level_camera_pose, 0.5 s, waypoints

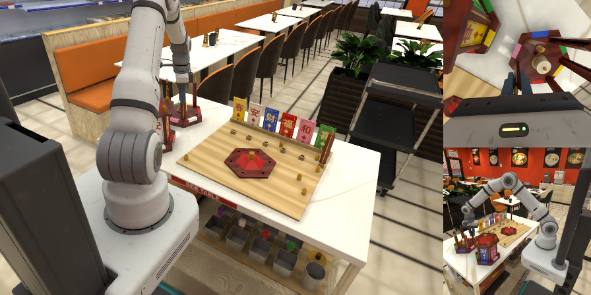R -136 501 1042, 0 100 0, -17 0 98, 13. Base. Camera 1528, 3 58 81, 100 -6 0
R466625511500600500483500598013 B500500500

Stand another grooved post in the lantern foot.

R466625510500600500483500598027
